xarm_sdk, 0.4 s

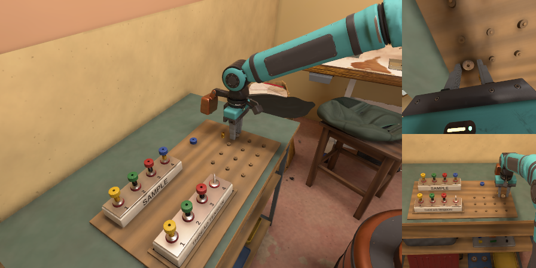R 761 -188 751, 0 0 -100, 28 96 0, 37. Camera 646 530 1279, 27 -76 -59, -95 -30 -4
arm.set_servo_cartesian([760.6, -188.4, 750.7, 179.9, -0.1, 163.7])
arm.set_gripper_position(284)

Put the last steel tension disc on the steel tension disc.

arm.set_servo_cartesian([760.7, -188.3, 748.2, 179.8, -0.1, 163.7])
arm.set_gripper_position(0)
